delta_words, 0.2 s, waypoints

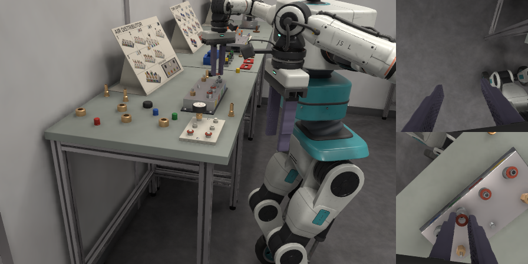R 88 419 1449, 0 100 -1, -90 0 -44, 22. L 187 361 734, 0 100 0, -15 0 99, 68. Base. Camera 1390, 1 43 90, 100 -2 0

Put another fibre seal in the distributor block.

R left 1 down 6 away 2 tipaway 0 close 4 L right 0 tipaway 0 B500500500
